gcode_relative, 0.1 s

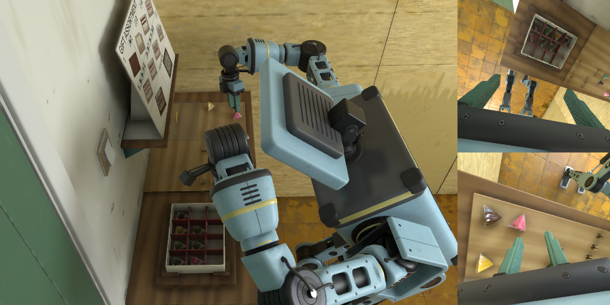R 370 -557 80, -10 19 -98, -44 87 21, 38. L 451 112 371, 3 -16 -99, 11 -98 16, 110. Camera 473 722 1150, -4 -69 -72, -100 7 -1

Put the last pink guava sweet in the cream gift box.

T1 G91 G1 X-2.2 Y-7.7 Z-4.9 A0.0 B0.0 C-2.9 S37.7
